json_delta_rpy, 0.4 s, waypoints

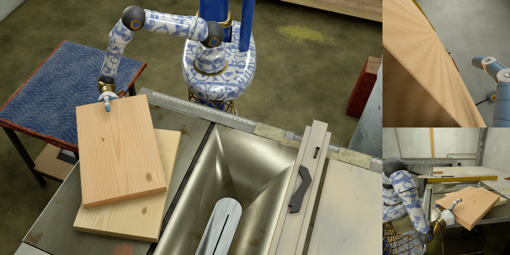R 459 -368 930, 94 32 11, 23 -84 48, 101, tips 0 -59 146, 48 28 146, -52 30 147. Camera 1386 58 2110, -61 -7 -79, -9 100 -2

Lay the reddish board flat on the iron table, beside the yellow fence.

{"arm": {"position": {"x": 0.7, "y": 0.7, "z": 4.5}, "rotation": {"roll": -0.4, "pitch": 1.1, "yaw": 0.0}, "grip": 0.66, "thumb": {"thumb_x": 0.0, "thumb_y": 1.0, "thumb_z": 0.0}, "index": {"index_x": -7.6, "index_y": -4.5, "index_z": 0.0}, "middle": {"middle_x": -0.3, "middle_y": 0.2, "middle_z": 0.0}}}
